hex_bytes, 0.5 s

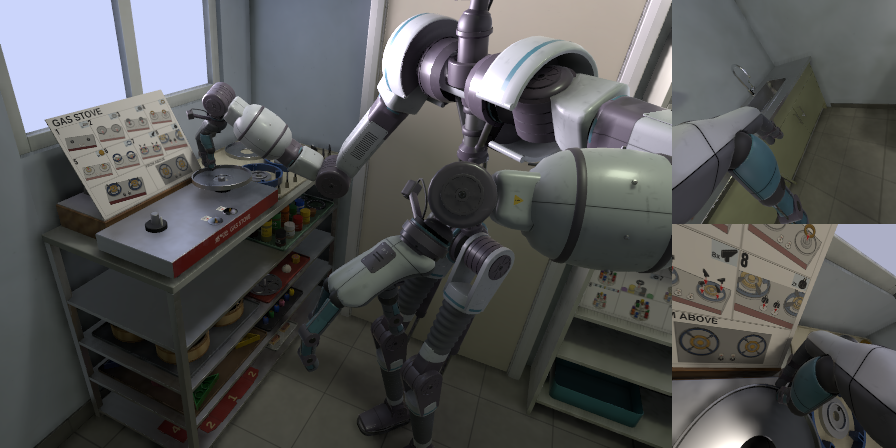R -391 638 1455, 13 97 -19, -55 23 80, 0, tips 21 49 152, 30 66 154, 6 66 153. L 61 462 477, 0 100 0, 91 0 42, 119, tips 22 14 152, 30 -130 154, 6 -130 154. Base. Camera 755, 4 50 86, 100 -7 0

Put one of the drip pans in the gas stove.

8148378A567D8677E7FFF800800800800800800800800800800800800800800800000800800800800800800800800800800800800
